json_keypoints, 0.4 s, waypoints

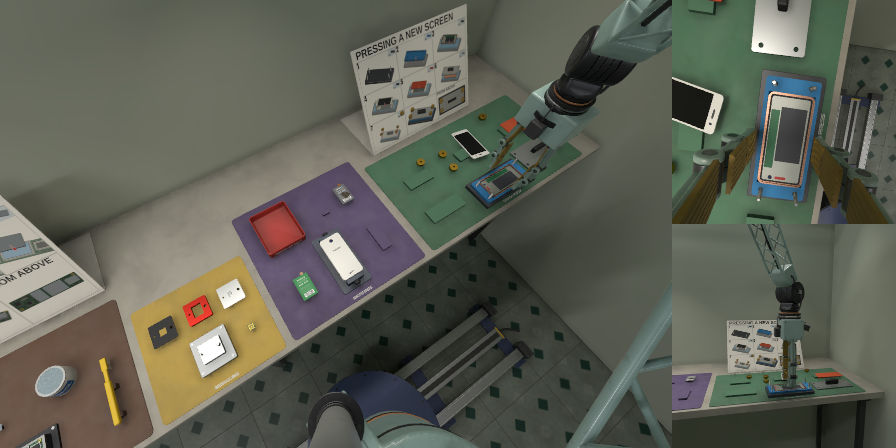R 727 373 64, 0 0 -100, -10 -100 0, 74. Base. Camera 19 260 742, 28 36 -89, 79 -61 0
{"arm": {"points": [726.2, 373.1, 183.8, 731.1, 419.7, 63.8, 722.1, 326.5, 63.8]}, "base": [0.0, 0.0, 0.000]}

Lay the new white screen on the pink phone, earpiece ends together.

{"arm": {"points": [741.5, 422.1, 215.3, 728.2, 463.0, 94.0, 753.7, 373.0, 96.9]}, "base": [1.0, -0.2, -0.001]}
